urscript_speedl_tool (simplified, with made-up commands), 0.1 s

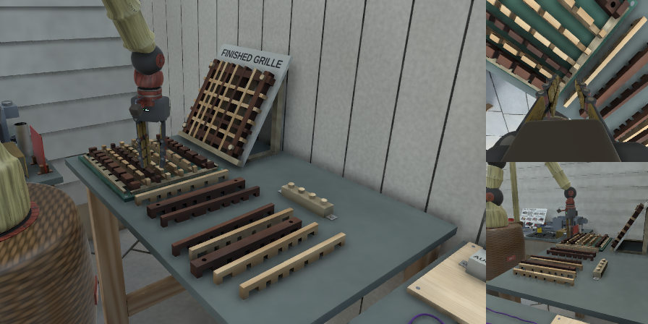R -240 441 1062, -1 100 0, 98 1 -21, 36. Base. Camera 1386, 1 39 92, 100 -2 0

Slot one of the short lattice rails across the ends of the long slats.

speedl(in_tool([-0.041, 0.232, 0.007, 0.00, 0.00, 1.14]), a=5)
rq_move(185)
set_base([0.000, 0.000, 0.00])
